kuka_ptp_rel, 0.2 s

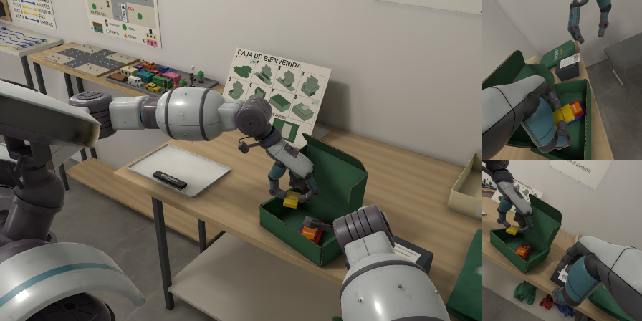R joints 101 67 -68 124 58 -54 46, 711 -209 166, 16 19 -97, 93 30 21, 49, tips 21 23 153, 29 93 155, 5 93 155. L joints 112 43 -80 98 85 -58 -3, 787 69 118, -1 0 -100, -55 83 0, 17, tips 24 -32 134, 26 -82 135, 9 -55 79. Torso joints 367. Base. Camera 8 -675 898, 54 66 -52, 77 -63 -1

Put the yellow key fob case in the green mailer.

R: PTP_REL {A1 0.10, A2 -0.10, A3 0.03, A4 0.03, A5 -0.01, A6 -0.18, A7 0.05}
R: GRIP(49.0)
L: PTP_REL {A1 -0.24, A2 -3.84, A3 -0.57, A4 -2.49, A5 -1.77, A6 0.52, A7 1.58}
L: GRIP(1.2)
